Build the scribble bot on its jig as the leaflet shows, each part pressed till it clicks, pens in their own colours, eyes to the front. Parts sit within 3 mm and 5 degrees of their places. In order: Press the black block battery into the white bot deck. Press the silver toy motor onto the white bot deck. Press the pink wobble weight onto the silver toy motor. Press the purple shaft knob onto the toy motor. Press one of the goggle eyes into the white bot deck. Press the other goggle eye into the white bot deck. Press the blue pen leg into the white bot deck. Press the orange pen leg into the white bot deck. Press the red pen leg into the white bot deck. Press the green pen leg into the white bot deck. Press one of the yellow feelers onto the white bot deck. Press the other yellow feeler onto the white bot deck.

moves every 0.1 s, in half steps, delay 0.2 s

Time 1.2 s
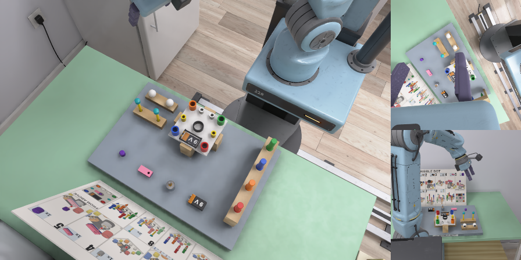C565 R485613375472589537577498564072e570546392

hold
R500504500
R500512500e500512500
R500522500e500524500
R500532500e500536500
R500542500e500540500
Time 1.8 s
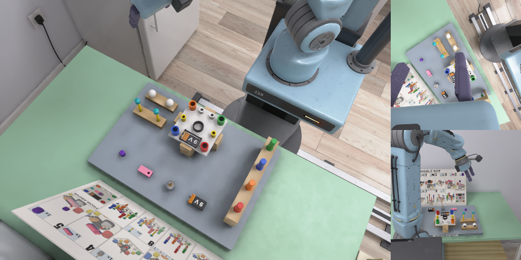C565 R485615375472589537577498564072e570547392

R500552500e498542499
R500550500e498540499
R500544500e500540500
R500538500e500540500
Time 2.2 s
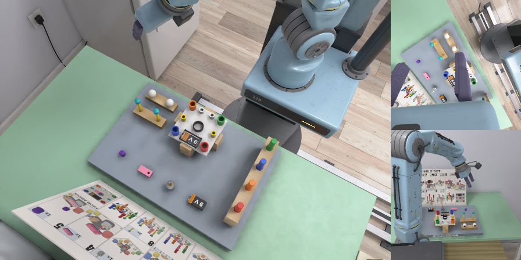C565 R485625375472589537577497564072e569555392

R500540500e500540500
R500538500e500540500
R500540500e500540500
R500538500e500540500
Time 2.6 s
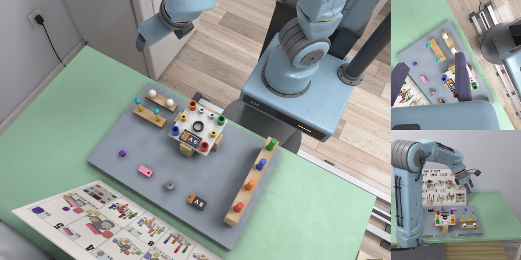C565 R485634375472589537577498564072e569564392

R500540500e500540500
R500540500e500540500
R500540500e500540500
R500540500e500540500
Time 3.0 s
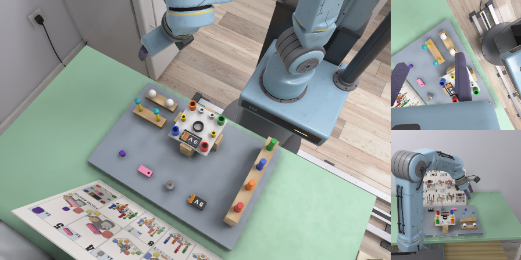C565 R485643375472589537577498564072e569573392

R500538500e500540500
R500538500e500540500
R500540500e500540500
R500538500e500540500
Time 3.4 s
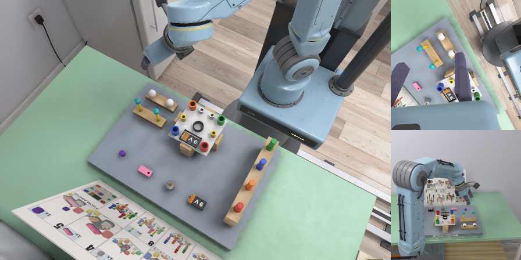C565 R485651375472589537577498564072e569581392

R500536500e500540500
R500530500e502540501
R500522500e504532501
Re502516501
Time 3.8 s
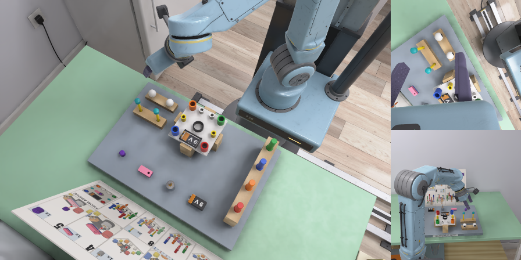C565 R485660375472589537577498564072e569590392

hold
hold
hold
R502496486493512502461
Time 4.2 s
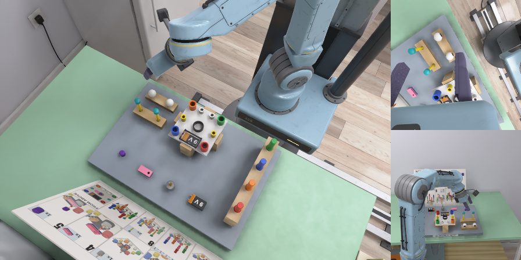C565 R485661375472589537577498564072e570594392

R506492468486526504500
R507504450480540504500
R508518440475552505500
R510524434475558505500
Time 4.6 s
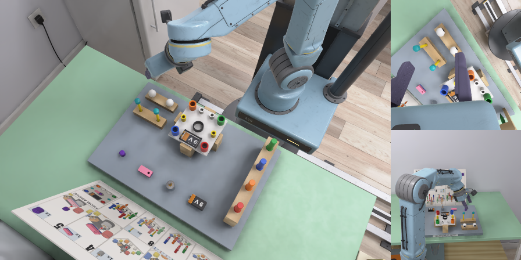C565 R486660371474590535582502557063e569594391

R512526435475558505500
R510526434478560504500
R510526432479560502500
R510526432481560500500
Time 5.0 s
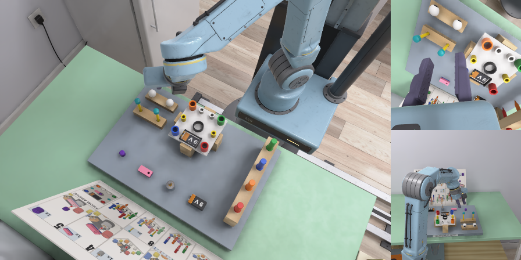C565 R488665358484595527598512517033e562595388

R510524432482562499500
R508524433482562497500
R510524434485562495500
R510524432487562496500
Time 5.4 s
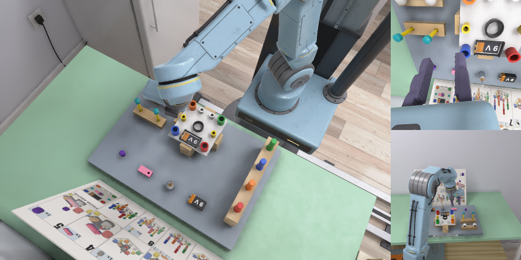C565 R490671341495598517593511464033e555598383

R510524432487562494500
R510524434490564491500
R510524434491564489500
R512524433493562489500
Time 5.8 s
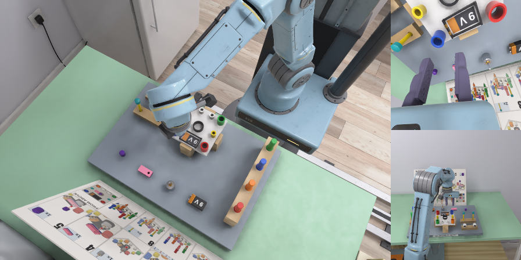C565 R493675328504600508570503429033e548600377

R510522432493562488500
R510524434496562486500
R510524434496562484500
R510524432497562482500
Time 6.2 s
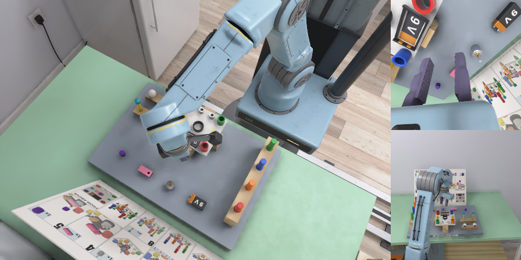C565 R495681311516599497524494403033e542604370

R510524434500560481500
R510524434502560480500
R509526436502556480500
R508528454503542484500
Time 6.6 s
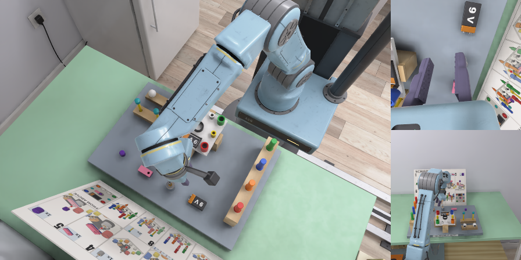C565 R497686299525596489482493402033e537609361

R504526472501526490500
R502516488500512494500
hold
R500500500500500500500
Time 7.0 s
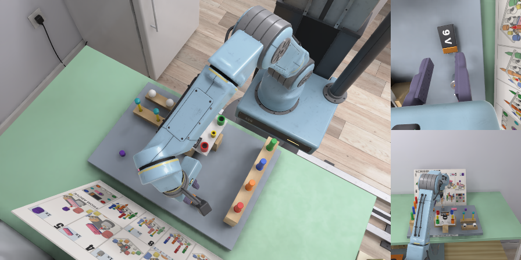C565 R499692288532593481450500413033e534614354

hold
R501502498
R507516496
R512530493
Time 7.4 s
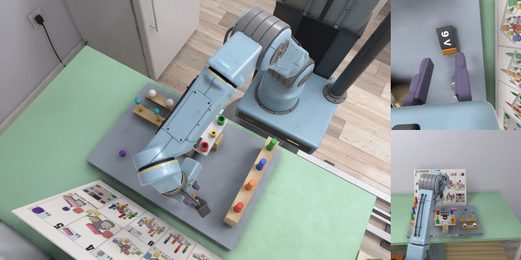C565 R499692288532593481450500414033e534615354

R513538491
R511540493
R508534496
R502522501
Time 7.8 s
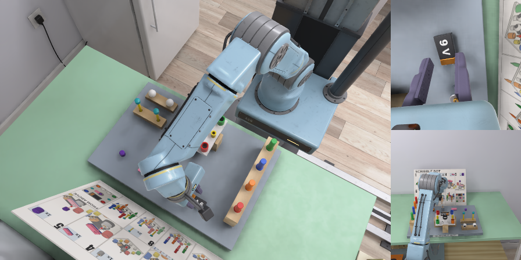C565 R501698286532593481450500414033e534616352

R501510503
hold
R500500500
hold
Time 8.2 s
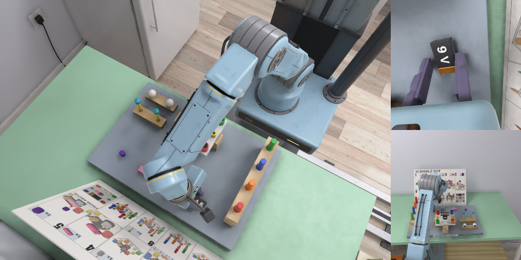C565 R502703286532593481450500414033e533617351

R500500500500500500467
hold
hold
hold
hold
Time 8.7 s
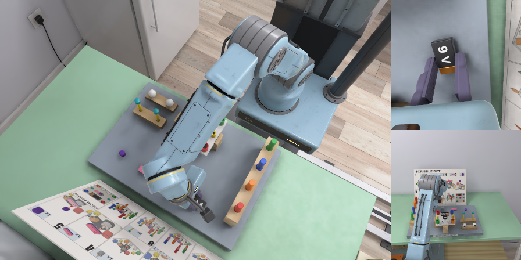C565 R502703286532593481450500414026e533617351

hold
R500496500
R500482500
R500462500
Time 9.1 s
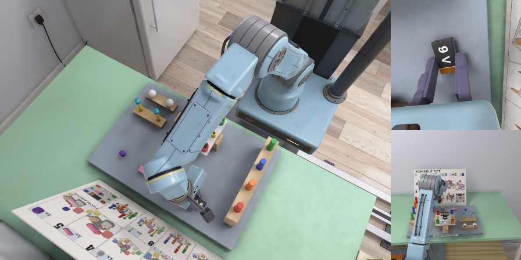C565 R502703286532593481450500414025e533617351

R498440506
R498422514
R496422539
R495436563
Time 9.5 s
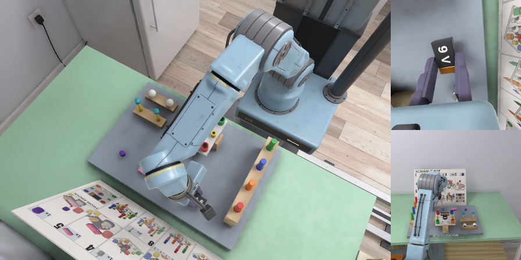C565 R502693287532593481450500414026e535615353

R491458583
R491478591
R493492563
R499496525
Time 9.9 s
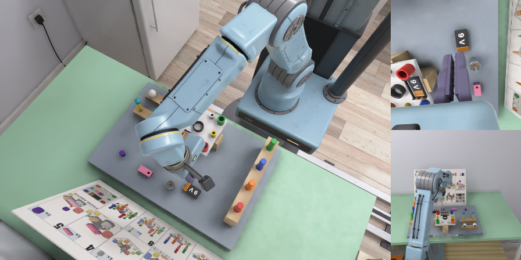C565 R501681299532593481450500414003e540608363

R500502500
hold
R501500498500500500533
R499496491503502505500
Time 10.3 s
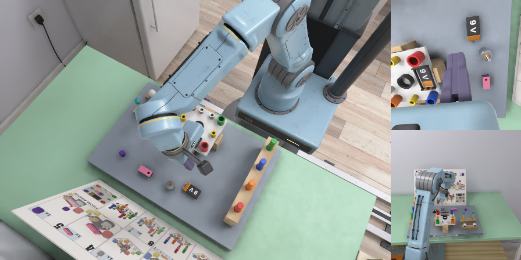C565 R500680307532593481450500414000e542605367

R498498480505502510500
R496518465510502516500
R495540456511504518500
R495548455511506518500
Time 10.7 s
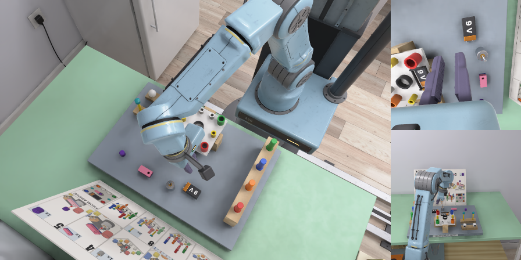C565 R500680305528594483449500414017e543605366

R495544461511504518500
R496536474507502513500
R498526487502502507500
R499512497501502503500
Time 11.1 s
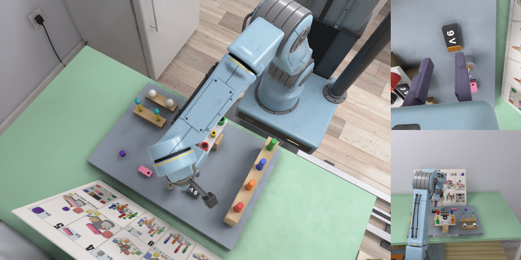C565 R499690295514599491447500415033e542609357

hold
R500500500
hold
R500504500
R500518500
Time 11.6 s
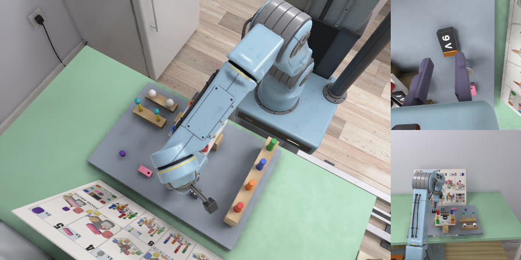C565 R498693294512599492446500416033e542610355

R498532499
R498540499
R498540501
R499532502
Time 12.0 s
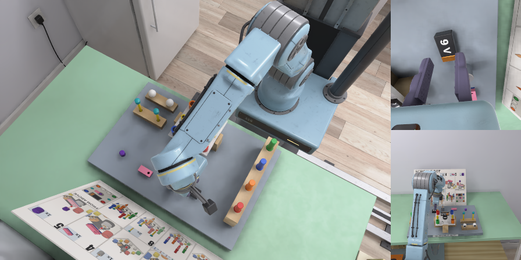C565 R498697294512599492446500416033e541611354

R500520500
hold
R500502500
hold
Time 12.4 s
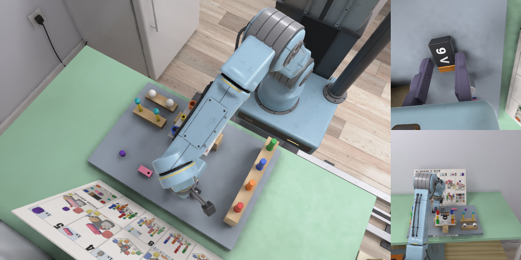C565 R498703294512599492446500416033e540613352

hold
R500500500500500500467
hold
hold
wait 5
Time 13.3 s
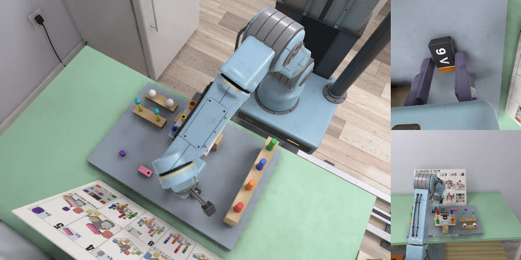C565 R498703294512599492446500416028e539613352

hold
hold
R500494500
R500478500
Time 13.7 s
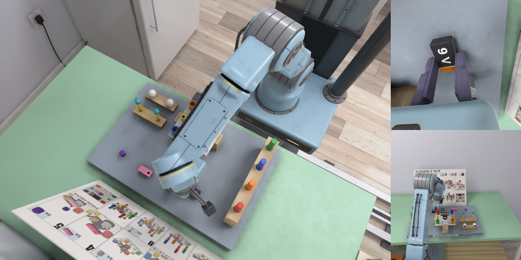C565 R498703294512599492446500416025e539613352

R501456502
R501430509
R499414523
R499420550500498500500
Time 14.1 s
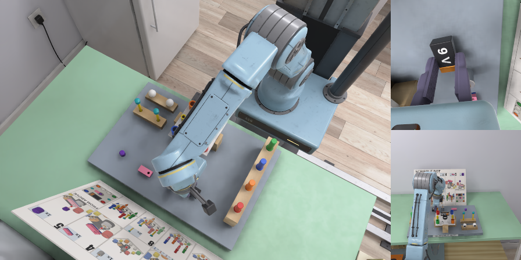C565 R498699294512599492446500416025e541611353

R499436573
R498456594500496500500
R499476600
R499494598501496498500
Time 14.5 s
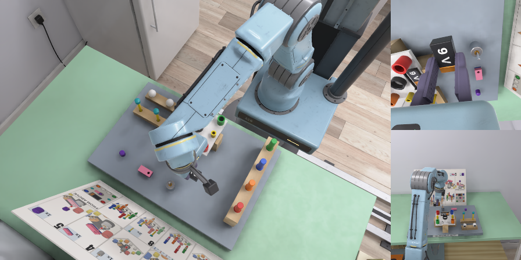C565 R498683302512599492446500416025e547605363

R499510584501496498500
R499524552
R499528525
R500518506
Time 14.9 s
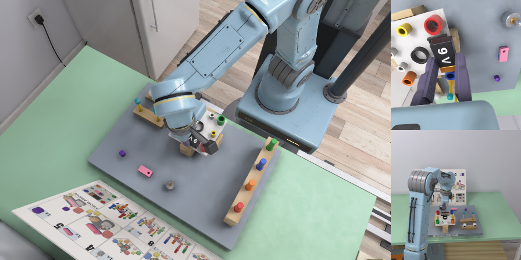C565 R498680325513599492449499414025e552600375

R500506500
R500500500
hold
R500502500
